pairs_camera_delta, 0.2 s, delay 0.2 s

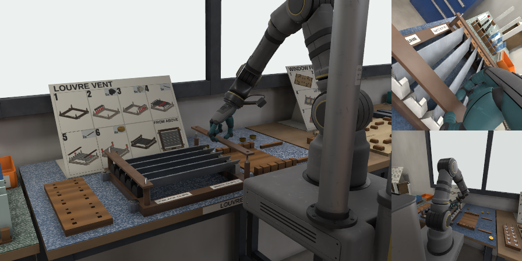R 75 32 1111, -1 94 34, -85 17 -49, 13, tips 14 21 91, 15 55 92, 5 38 53. Base. Camera 421, -1 -96 -26

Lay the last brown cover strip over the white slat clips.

position x=+0 y=+5 z=+1 rotation rx=+1.3 ry=+0.0 rz=+0.1 grip=-13 thumb thumb_x=+0 thumb_y=+8 thumb_z=-4 index index_x=+2 index_y=-9 index_z=-4 middle middle_x=+0 middle_y=+0 middle_z=+1 | base forward=+0 left=+0 turn_left=+0.0
